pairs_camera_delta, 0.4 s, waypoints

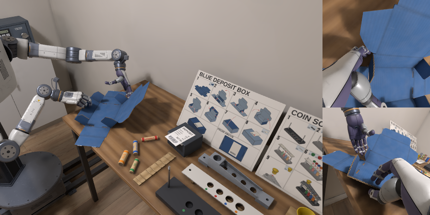R -412 -17 1290, 45 52 72, 89 -28 -36, 18, tips 15 30 125, 24 64 126, 6 62 126, -9 41 66, -21 39 60. L -247 -78 1301, -47 83 -31, -72 -56 -40, 96, tips 15 36 106, 21 -130 107, 4 -131 108, -13 -131 105, -31 -125 83. Base. Camera 1553, 0 -81 -58

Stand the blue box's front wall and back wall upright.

R: position x=+3 y=-3 z=-2 rotation rx=+0.3 ry=-1.6 rz=+2.2 grip=-15 thumb thumb_x=+0 thumb_y=+8 thumb_z=+0 index index_x=+0 index_y=-7 index_z=+0 middle middle_x=+0 middle_y=-9 middle_z=+0 ring ring_x=+0 ring_y=+0 ring_z=+0 little little_x=+0 little_y=+0 little_z=-1 | L: position x=-12 y=+11 z=-15 rotation rx=-0.5 ry=+1.7 rz=-2.4 thumb thumb_x=+0 thumb_y=+0 thumb_z=+0 index index_x=+0 index_y=+1 index_z=+1 middle middle_x=+0 middle_y=+0 middle_z=+0 ring ring_x=+0 ring_y=+0 ring_z=+0 little little_x=+0 little_y=+0 little_z=+0 | base forward=+0 left=+0 turn_left=+0.0
